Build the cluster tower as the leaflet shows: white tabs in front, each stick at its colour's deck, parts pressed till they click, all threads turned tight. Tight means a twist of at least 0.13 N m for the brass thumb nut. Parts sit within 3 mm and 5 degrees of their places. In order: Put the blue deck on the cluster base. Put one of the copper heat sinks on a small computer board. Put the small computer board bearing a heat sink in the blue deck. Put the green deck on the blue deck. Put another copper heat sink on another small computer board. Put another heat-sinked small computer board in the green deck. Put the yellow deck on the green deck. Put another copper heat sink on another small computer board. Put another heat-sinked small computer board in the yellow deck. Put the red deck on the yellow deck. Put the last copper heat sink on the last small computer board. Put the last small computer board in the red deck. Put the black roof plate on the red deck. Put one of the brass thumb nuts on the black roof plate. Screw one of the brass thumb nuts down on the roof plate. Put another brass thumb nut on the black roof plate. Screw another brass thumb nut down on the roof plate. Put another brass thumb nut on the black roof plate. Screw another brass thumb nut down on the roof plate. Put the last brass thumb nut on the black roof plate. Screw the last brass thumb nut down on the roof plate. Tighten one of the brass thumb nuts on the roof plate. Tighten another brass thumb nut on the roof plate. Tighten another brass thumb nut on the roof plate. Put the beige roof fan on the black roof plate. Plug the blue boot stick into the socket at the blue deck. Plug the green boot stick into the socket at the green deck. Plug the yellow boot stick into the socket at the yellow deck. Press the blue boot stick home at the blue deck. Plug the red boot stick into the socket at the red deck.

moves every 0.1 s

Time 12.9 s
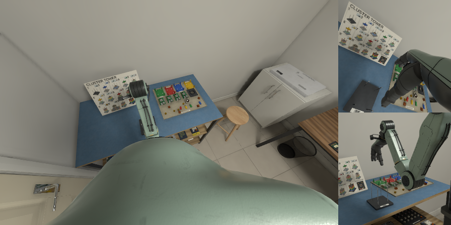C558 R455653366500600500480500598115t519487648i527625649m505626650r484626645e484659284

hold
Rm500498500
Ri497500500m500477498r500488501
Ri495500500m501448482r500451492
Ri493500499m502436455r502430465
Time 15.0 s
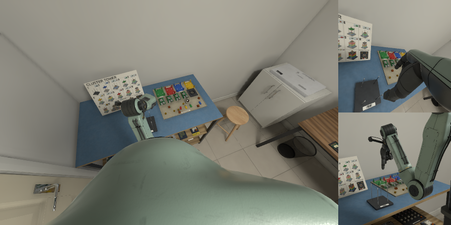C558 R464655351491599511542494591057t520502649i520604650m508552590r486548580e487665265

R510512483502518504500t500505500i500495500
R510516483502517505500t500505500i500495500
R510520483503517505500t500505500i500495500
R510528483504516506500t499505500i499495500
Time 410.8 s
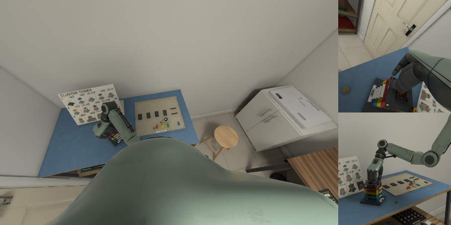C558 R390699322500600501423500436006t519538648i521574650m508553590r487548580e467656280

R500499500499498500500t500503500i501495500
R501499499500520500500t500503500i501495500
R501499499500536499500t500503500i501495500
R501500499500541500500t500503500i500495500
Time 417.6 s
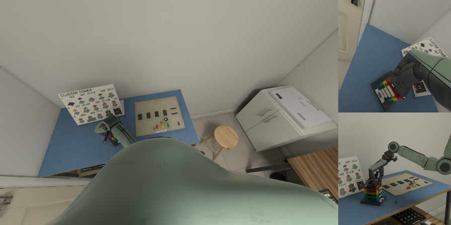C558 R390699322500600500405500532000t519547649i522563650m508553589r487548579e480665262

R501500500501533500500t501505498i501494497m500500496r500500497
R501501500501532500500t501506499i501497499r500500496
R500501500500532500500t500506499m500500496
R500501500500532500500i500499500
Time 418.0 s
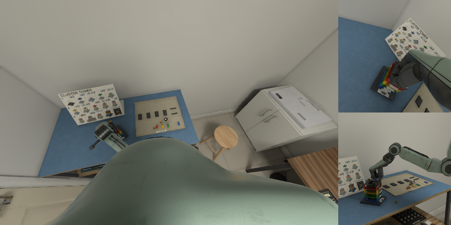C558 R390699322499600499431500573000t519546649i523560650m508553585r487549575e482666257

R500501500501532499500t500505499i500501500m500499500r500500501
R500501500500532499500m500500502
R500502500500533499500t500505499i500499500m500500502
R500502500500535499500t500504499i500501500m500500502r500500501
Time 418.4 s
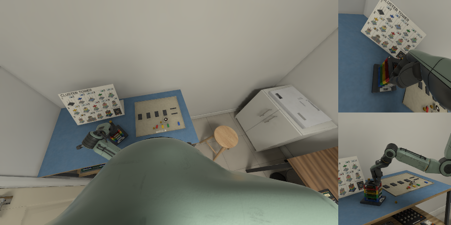C558 R390699322499600500475500597000t519546649i523561650m508553586r487549576e476665256

R500501500500537499500i500502500m500500502r500500502
R501501500500539499500i500501500
R500501500500541499500t500503499
R500501499499541499500t500506498i500497499m500500499r500500499
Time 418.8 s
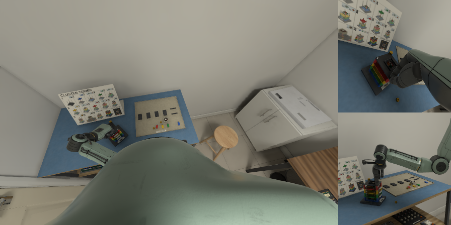C558 R390699322499600501535500594000t519546649i523561650m508553588r487549578e463661259

R500501499499528499500m500500497r500501497
R500500500500511499500m500500496r500500497
Ri501498499r500501497
R500500499m500500498
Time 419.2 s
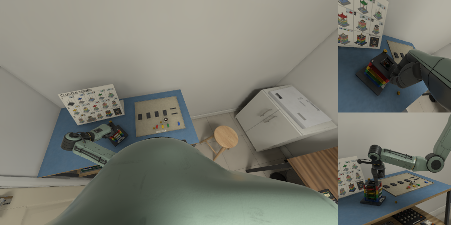C558 R390699322500600501551500586000t519547649i523561650m508553584r487549574e456658261

Rt501505498
Rt500505498i500499499m500500499r500500499
Rt500502499i500503501m500500501r500499500
Rt500503499m500500502r500499502
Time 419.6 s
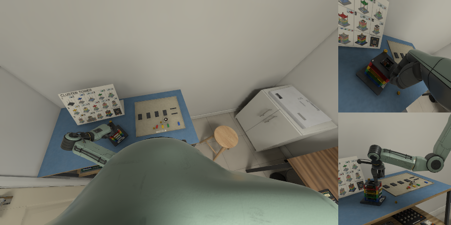C558 R390699322500600501550500586000t519546649i524562650m508553584r487549574e456658261

Rt500505498i500499499
Rm500500499r499500500
Rr500501499
R500501500t500504499i500501500
Rr500500499
hold
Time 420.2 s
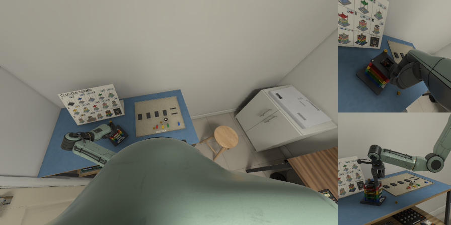C558 R390699322500600501550500586000t519546648i524560650m508553583r486549574e456658261

Ri500500499
hold
Rm500500499
Rt500503498i500503500m500500499
Rt500504498i500501499
hold
R501497499500501500500t500503499i501501500
R504487499500503501500t500497500i500508502m500500502r500500502
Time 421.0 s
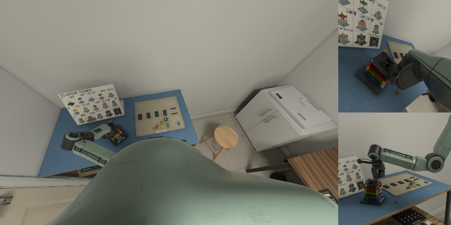C558 R390698322500600500551500586000t518545648i524560650m508553582r486549574e456658261

R509479497499504504500t500489500i500513501m500500506r500499504
R518484495499505509500t500485500i498517501m500500507r500499506
R526495493499503511500t500488500i497518500
R525505493499495512500t500495500i497510499
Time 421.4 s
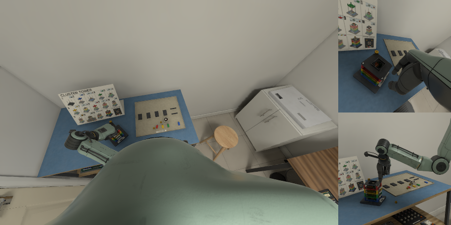C558 R397692320488599500555507583014t518532648i523577651m508552589r486548579e465661259

R520510495499488511500
R516513496499485509500t500501501
R513514497500484508500
R511514498500484508500t501502500
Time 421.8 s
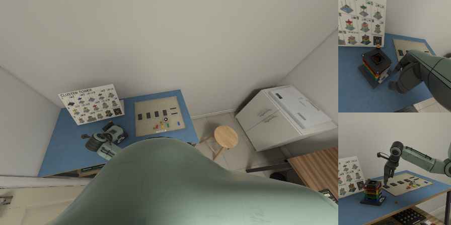C558 R404698318473596493532515594016t518532649i521580650m508553590r486548580e483666253

R510514498500483508500t501502500
R510514498500483508500
R510514498500483507500
R509514498501483507500
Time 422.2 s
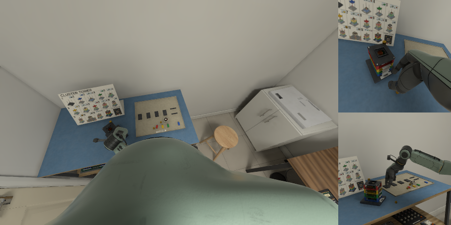C558 R407704316466593484504518598014t519533648i521580650m508553590r486548580e495668246

R508514499501484507500
R508515499500484507500
R509515499500483507500
R509514499501483507500
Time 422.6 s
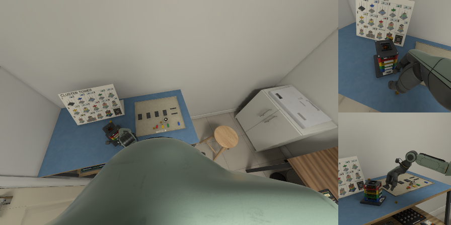C558 R411710315462589475477517596014t519533648i521580650m508553590r486548580e502668240

R508515499501483506500
R508515499500483506500
R508515499500483507500
R508514499500483507500
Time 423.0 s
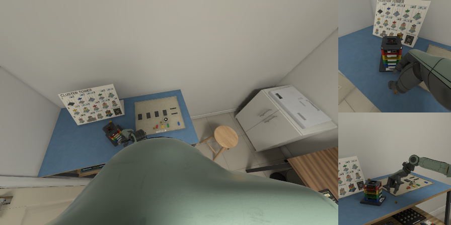C558 R414716314461585465451513586014t519533648i521580650m508553590r486548580e502667238

R507514499500483506500
R507514499500483506500
R508514499500483506500t500501500
R508514499500483506500
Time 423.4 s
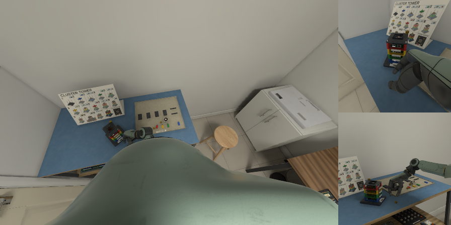C558 R418722313463581455430507571014t519534648i521580650m508553590r486548580e499668242

R507514499500483506500
R506514499500484506500
R505512499500486505500
R503506500
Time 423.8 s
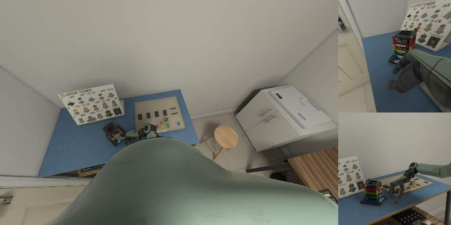C558 R420728312467578447416500554013t519534648i521580650m508553590r486548580e495668250

R501501500500498500500
R501500499
hold
hold
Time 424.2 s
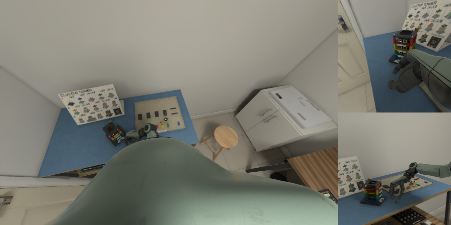C558 R420728313468579447415501553013t519534648i521580650m508553590r486548580e495668251

hold
hold
hold
R500509500
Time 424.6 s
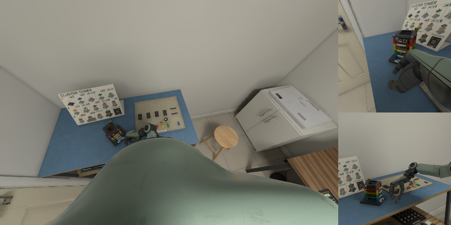C558 R420728313468579447415501553013t519534648i521580650m508553590r486548580e495668251

R500517501501500501500
R500516501
R500511501
hold
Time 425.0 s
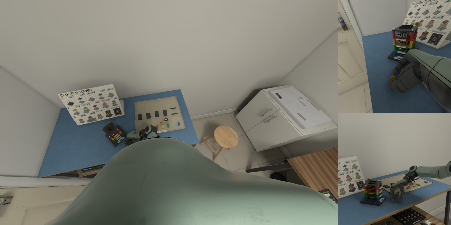C558 R420734313467579448415500553014t521534649i521580650m508553590r486548580e495667252

R500502500
hold
hold
Rt498500500
hold
Rt497500500
hold
Rt496500500
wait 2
R499502498
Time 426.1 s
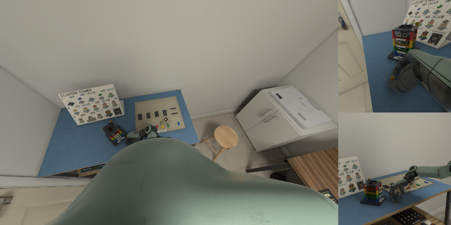C558 R420734313467579448415500553013t521534649i521580650m508553590r486548580e494667253

R499503498500500499500t496500500
hold
R500503498500500500500t496499500
hold
hold
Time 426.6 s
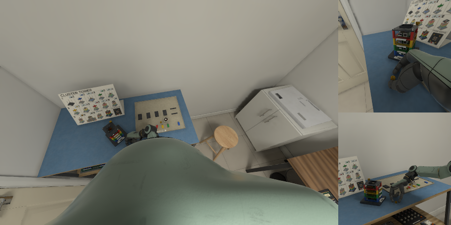C558 R420734313468579447415501553013t520535648i521580650m508553590r486548580e494667253

hold
R499502499
R499501499t497500500i499501500
Rt500504500i500498500
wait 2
Rt500505500i500498501
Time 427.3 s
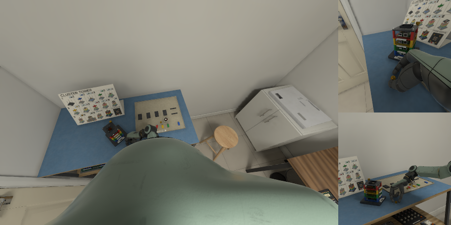C558 R420734313468579447415501553010t520537649i521579650m508553590r486548580e494667253

hold
Rt499505500i500496500
Rt499506500i501494500
Ri501493500
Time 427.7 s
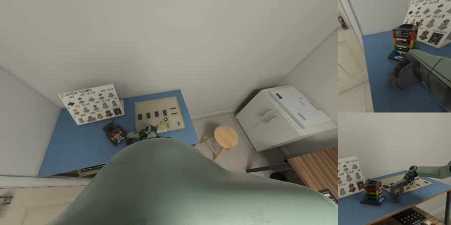C558 R420734313468579447415501553005t521540649i521575651m508553590r486548580e495667252

Rt498507499i500496499
Rt499506498i500495498m500500499r500500499
Rt499510497i501491497m500500497r500500497
Rt500513495i502487496m500499496r500500496
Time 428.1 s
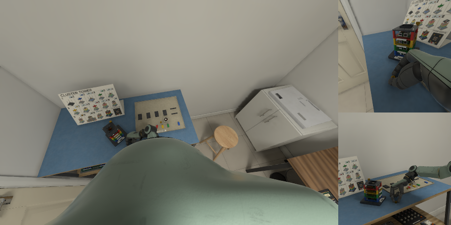C558 R420734313468579447415501553002t521542650i521573650m508553588r486548579e495667253

Rm500500496r500500496
R500501500m500500496r500500496
Rm500500496r500500497
Rm500500496r500501497
